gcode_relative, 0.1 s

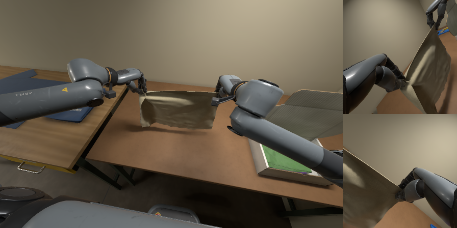R 543 -119 297, 39 5 -92, 92 10 39, 0, tips 16 41 124, 24 52 125, 6 50 126, -13 48 121. L 539 198 288, 30 -23 -93, -76 53 -37, 0, tips 15 -36 124, 24 -49 125, 6 -50 126, -13 -48 121. Base. Head 9 49. Camera 127 12 626, 65 10 -75, 15 -99 0

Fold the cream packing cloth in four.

T2 G91 G1 X-0.4 Y0.0 Z0.1
